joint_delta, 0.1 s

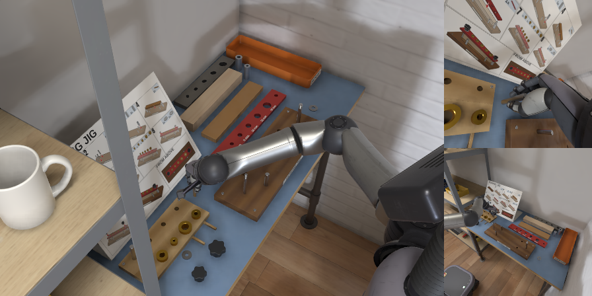R joints 87 52 80 90 49 74 -89, 588 -262 84, 1 0 -100, 74 -67 1, 5, tips 13 30 104, 20 48 105, 5 47 105, -8 35 49. Torso joints 809. Base. Camera 207 437 1113, 27 -62 -74, -92 -40 0

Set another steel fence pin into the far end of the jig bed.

R512605484525507457449495t501505498i499497499m500497498r500501499 B500500500
